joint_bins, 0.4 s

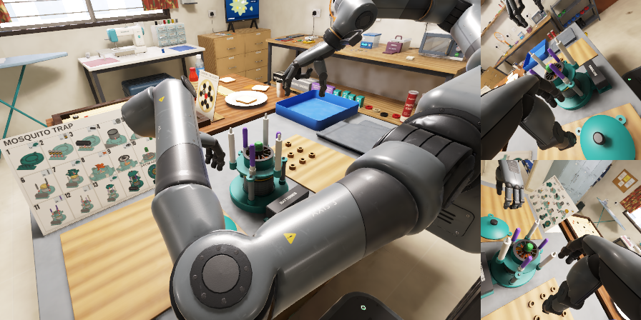R joints 101 71 -74 114 -85 61 -149, 466 -9 339, 2 0 -100, 78 62 2, 80, tips 17 -1 124, 28 95 125, 6 95 125, -13 40 67. L joints 3 82 9 114 117 -81 -51, 460 342 217, 1 -1 -100, -24 97 -1, 60, tips 17 -9 123, 27 -85 125, 6 -85 124, -16 -85 121. Torso joints 603. Base. Camera -22 574 598, 68 -48 -55, -60 -80 -4

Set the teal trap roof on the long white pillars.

116 176 128 131 134 131 117 212 128 128 128 128 128 128 128 128 128 128 128 128 115 108 102 118 106 138 89 161 128 128 128 128 128 128 128 128 128 128 128 128 129 128 128 128
